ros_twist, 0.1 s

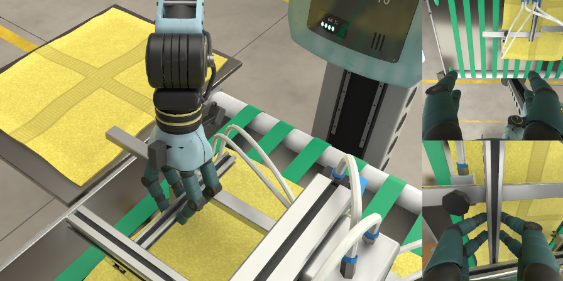R 619 -12 111, 16 15 -97, 0 99 15, 13, tips 18 -14 130, 19 15 131, -19 16 131, -19 -13 130. L 431 371 368, 0 0 -100, 0 -100 0, 112, tips 19 66 131, 19 -66 131, -19 -66 131, -19 66 131. Camera 972 289 699, -58 -41 -70, -60 80 3

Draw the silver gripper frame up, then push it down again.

right_twist: {linear: {x: 0.002, y: -0.001, z: 0.039}, angular: {x: 0.00, y: 0.00, z: 0.00}}
right_gripper: {position: 0.000}
right_thumb: {thumb_x: 0.000, thumb_y: -0.160, thumb_z: 0.070}
right_index: {index_x: 0.000, index_y: 0.230, index_z: 0.120}
right_middle: {middle_x: 0.000, middle_y: 0.230, middle_z: 0.120}
right_ring: {ring_x: 0.000, ring_y: -0.240, ring_z: 0.120}
left_twist: {linear: {x: 0.000, y: 0.000, z: 0.000}, angular: {x: 0.00, y: 0.00, z: 0.00}}
left_gripper: {position: 0.112}
left_thumb: {thumb_x: 0.000, thumb_y: 0.000, thumb_z: 0.000}
left_index: {index_x: 0.000, index_y: 0.000, index_z: 0.000}
left_middle: {middle_x: 0.000, middle_y: 0.000, middle_z: 0.000}
left_ring: {ring_x: 0.000, ring_y: 0.000, ring_z: 0.000}
